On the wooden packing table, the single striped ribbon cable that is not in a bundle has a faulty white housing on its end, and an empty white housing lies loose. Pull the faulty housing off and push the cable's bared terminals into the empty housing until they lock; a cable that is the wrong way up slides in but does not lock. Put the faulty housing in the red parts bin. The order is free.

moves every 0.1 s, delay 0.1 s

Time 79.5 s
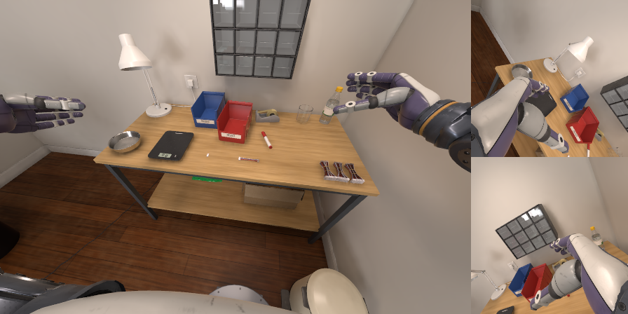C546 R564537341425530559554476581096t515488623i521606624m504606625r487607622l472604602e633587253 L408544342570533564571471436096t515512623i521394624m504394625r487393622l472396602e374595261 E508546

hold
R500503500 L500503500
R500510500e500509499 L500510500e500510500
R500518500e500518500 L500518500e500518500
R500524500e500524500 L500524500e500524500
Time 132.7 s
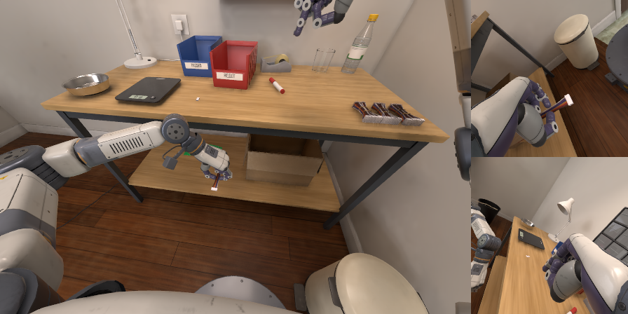C546 R535512359453587516423451542000t521544581i518547624m506543574r490540566l478539560e608543299 L487611337500600502401500513002t518466606i518442608m506455563r490458556l478459551e389569309 E508546

R500477500e501477499 L500477500e500476500
R500477500e501477499 L500477500e500477500
R500476500e500476500 L500476500e500477500
R500477500e500478500 L500477500e500477500
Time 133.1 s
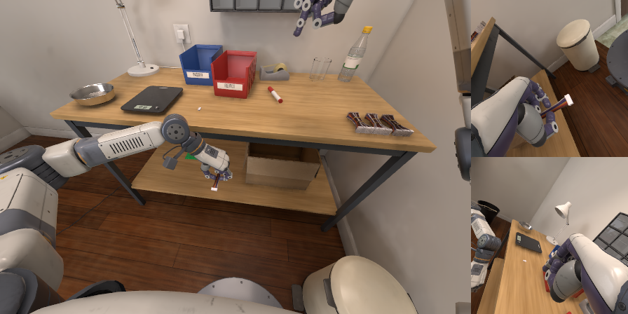C546 R535512359453587516423451542000t521544581i518547624m506543574r490540566l478539560e608543299 L487611337500600502401500513002t518466606i518442608m506455563r490458556l478459551e389569309 E508546

R500476500e500477500 L500477500e500477500
R500476500e500476500 L500476500e500476500
R500475500e500476500 L500475500e500475500
R500476500e500476500 L500475500e500475500
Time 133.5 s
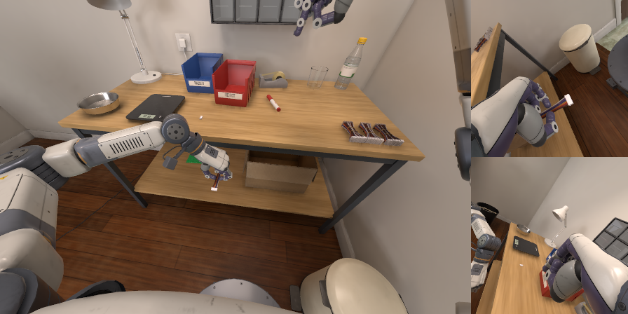C546 R535512359453587516423451542000t521544581i518547624m506543574r490540566l478539560e608543299 L487611337500600502401500513002t518466606i518442608m506455563r490458556l478459551e389569309 E508546

R500476500e500476500 L500476500e500475500
R500476500e501476499 L500476500e500476500
R500477500e501477499 L500477500e500477500
R500477500e501478500 L500477500e500477500
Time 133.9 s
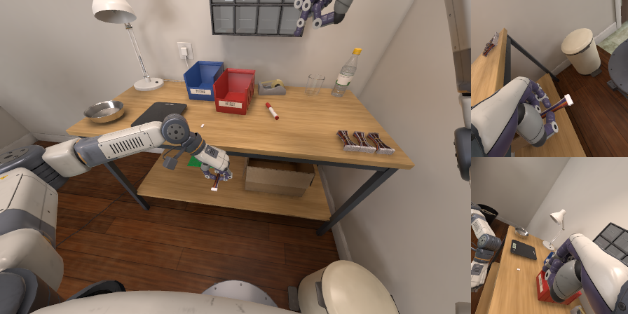C546 R535512359453587516423451542000t521544581i518547624m506543574r490540566l478539560e608543299 L487611337500600502401500513002t518466606i518442608m506455563r490458556l478459551e389569309 E508546

R500477500e500477500 L500477500e500477500
R500476500e500477500 L500476500e500476500
R500476500e500476500 L500476500e500476500
R500476500e500476500 L500476500e500476500
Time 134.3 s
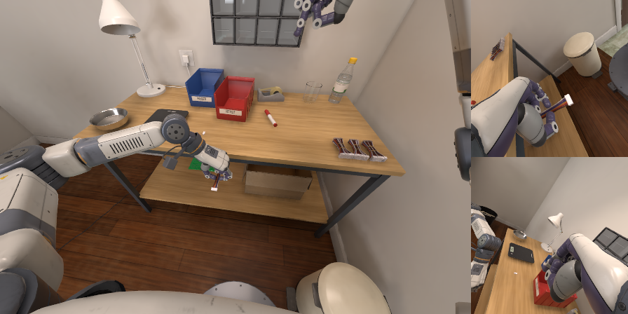C546 R535512359453587516423451542000t521544581i518547624m506543574r490540566l478539560e608543299 L487611337500600502401500513002t518466606i518442608m506455563r490458556l478459551e389569309 E508546

R500477500e500477500 L500477500e500476500
R500476500e500477500 L500477500e500476500
R500477500e501477500 L500477500e500477500
R500478500e501477499 L500478500e500477500
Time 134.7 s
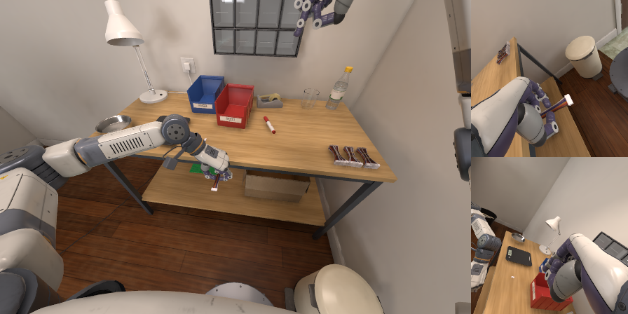C546 R535512359453587516423451542000t521544581i518547624m506543574r490540566l478539560e608544299 L487611336500600502401500513002t518466606i518442608m506455563r490458556l478459551e389569309 E508546

R500481500e502480499 L500481500e500479500
R500484500e502483499 L500484500e500480500
R500487500e502487499 L500487500e500485500
R500491500e501491500 L500491500e500490500
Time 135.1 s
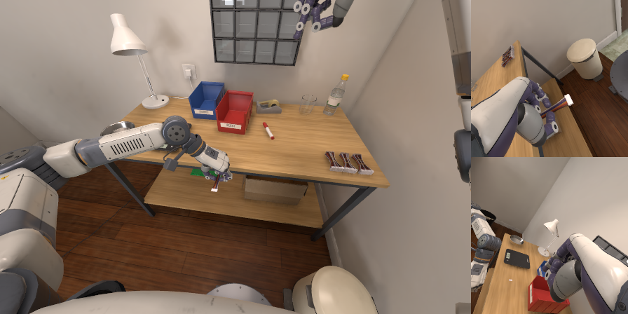C546 R535513359453587516423451542000t521544581i518547624m506543574r490540566l478539560e609544299 L487612336500600502401500514002t518466606i518442608m506455563r490458556l478459551e389568309 E508546

R500494500 L500494500
hold
L500499500
hold
hold
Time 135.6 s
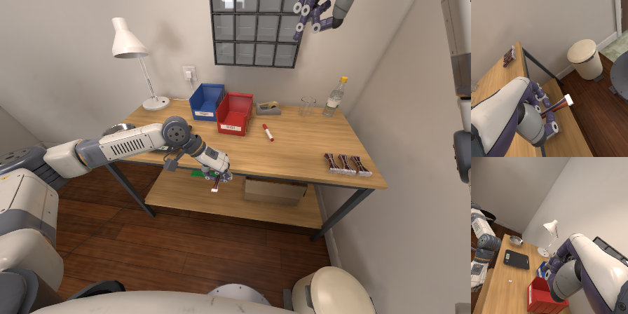C546 R535513359453587516423451542000t521544581i518547624m506543574r490540566l478539560e609543299 L487613336500600502401500513002t518466606i518442608m506455563r490458556l478459551e389568309 E508546

Rt500501501i499503501
Rt500501510i498515504
Rt498488533i497535504
Rt495461542i498548500
Rt495445530i500545496l501500500
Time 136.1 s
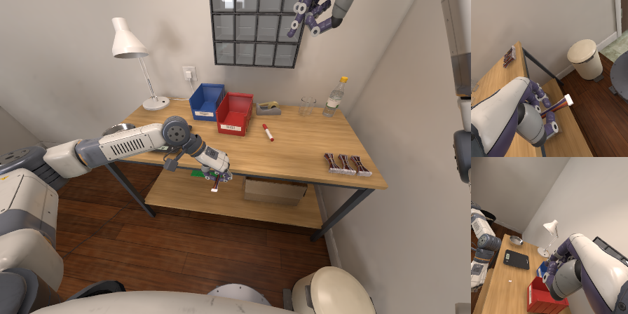C546 R535513359453587516423451542000t520540602i515568629m506543574r490540566l478539560e609543299 L487613337500600502401500513002t518466606i518442608m506455563r490458556l478459551e389568309 E508546

Rt497458512
Rt498476499
hold
hold
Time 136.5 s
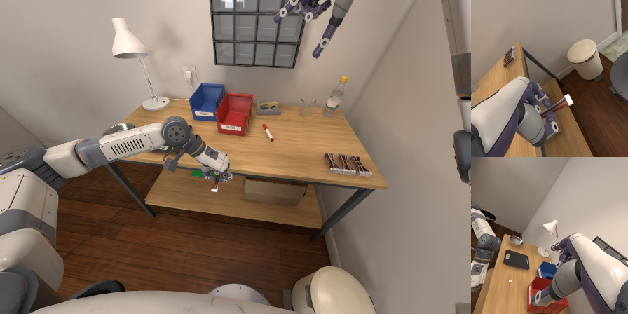C546 R535513359453587516423451542067t515491624i516603625m506543574r490540566l478539560e609543299 L487613337500600502401500513002t518466606i518442608m506455563r490458556l478459551e389568309 E508546

Rt500498500
R500507501499500499500t500515502i499489501 L502500503
R502523503497499498500t500517499i499488501 L506500509
R503537504495499496500i499488499 L510501515500501500500
R504542505494498496500t500509492i500491491 L512501518
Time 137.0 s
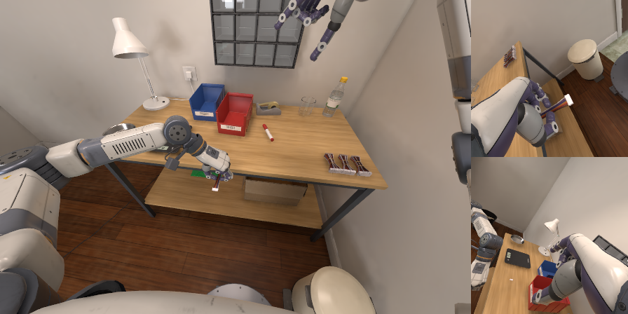C546 R535515359454588515423452542060t515495624i515597626m506543574r490540566l479539560e609545299 L487613337500600502401500513002t518466606i518442608m506455563r490458556l478459551e390568310 E508546

R504541504495498496500t501511485i501489484 L512501518
R503542504495498495500t501510486i501489484 L512500517
R503542504495498495500t501511489i501490490e504514497 L512500517
R503542504494498495500t501511496i501490497 L512500517
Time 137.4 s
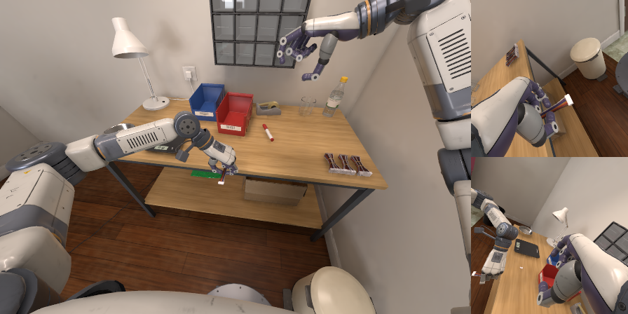C546 R537534361460591506419461543032t516514611i516579611m506543574r490540566l479539560e610553298 L492613345500600501401500514002t518466606i518443608m506455563r490458556l478459551e396569315 E508546

R504541504494498495500t501514498i501489499 L512501517
R503541504494498495500t501510500i501489500 L511501517
R503542504495498495500i501495500 L511501517
R503542505495498496500i501496500 L512502517
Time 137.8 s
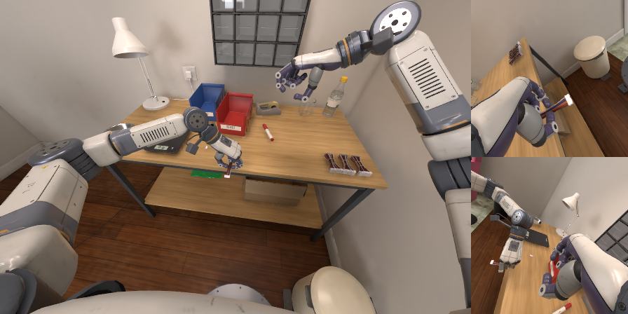C546 R538549362465594499415469544014t517526606i517568608m506543574r490540566l479539560e611559297 L497613351500600501401500514002t518466606i518443608m506455563r490458556l478459551e403570319 E508546

R503541505495498496500t500497500i500499500 L512502517e516498509
R503542504494498495500t500496499i501495499m500500499r500500499l500500499 L512503517
R503542504494498495500t500501500i500499500m500501500 L511504517
R503542504495498495500t500502499i500497499m500500499 L511506516
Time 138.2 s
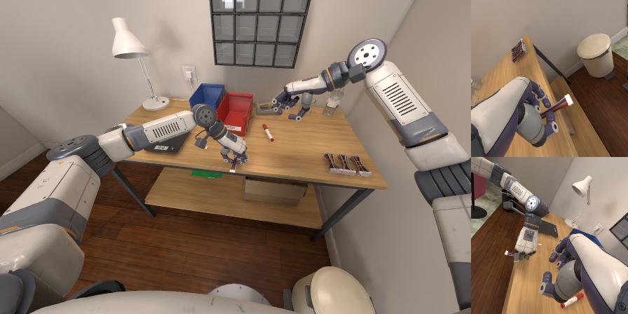C546 R540569364472595490412479543010t517528607i518563608m506543574r490540566l479539560e610565297 L502614359500600501401500514002t518466606i518443608m506455563r490458556l478459551e409570322 E508546

R503542504495498495500t500503500i499501500m500500501e497510500 L510508515
R503541504495499495500t500501499i500499499m501500500 L509512512
R503541504494499495500t501501500i500501500m500500501r500500501 L506515508
R503542504495498496500 L503518504
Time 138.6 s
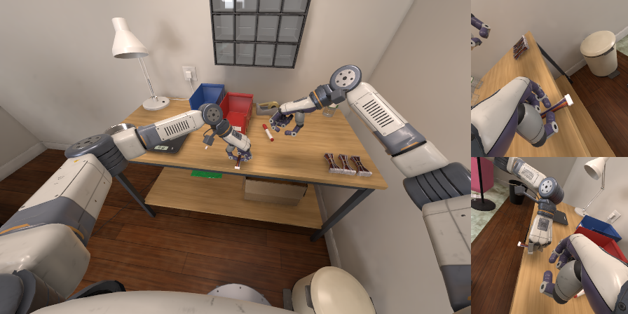C546 R542585365479596482410488542007t517530606i518562607m506543574r490540565l478539559e608570298 L506617365500600501401500514002t518466606i518443608m506455563r490458556l478459551e416572325 E508546

R502540504495498496500t500501501 L501519501
R503535504496498496500 L499517500
R502527503497499496500 L499514500
R502520502498499498500 L500510500
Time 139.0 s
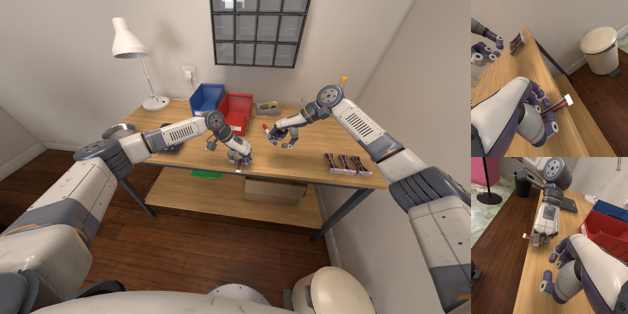C546 R543601366485595474409497540007t518531607i518562607m506543574r490540566l478539559e604575299 L507625366500600501401500514002t518466606i518443608m506455563r490458556l478459551e417575325 E508546

R501512501498499499500 L500506500
R500506500499500499500 L500503500
hold
hold
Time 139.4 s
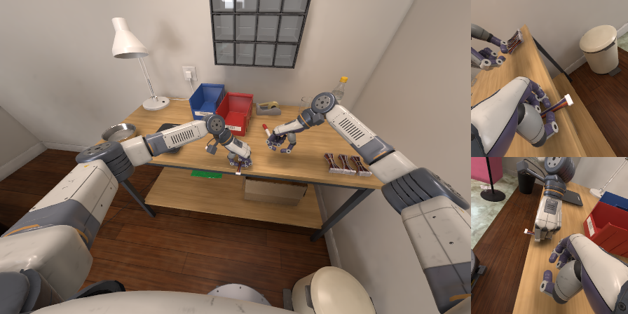C546 R544607367487595471408499539006t517531607i518562607m506543574r490540566l478539559e603576300 L507628366500600502401500514002t518466606i518443608m506455563r490458556l478459551e418577324 E508546

hold
L500500501t500494498i501506497r500499499
L500501502t500496499i501505498
Lt500499499i500502499r500499500
